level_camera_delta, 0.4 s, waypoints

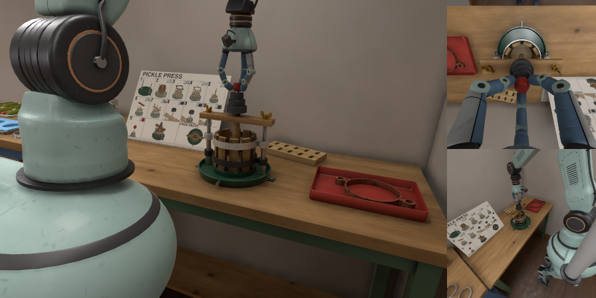R 43 99 840, 0 100 0, -59 0 81, 25, tips 0 -21 147, 19 11 147, -16 9 146. Base. Camera 366, 1 32 95, 100 -2 0

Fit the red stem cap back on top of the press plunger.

R500500500500500500521t500490500i508505500m489507500 B500500500
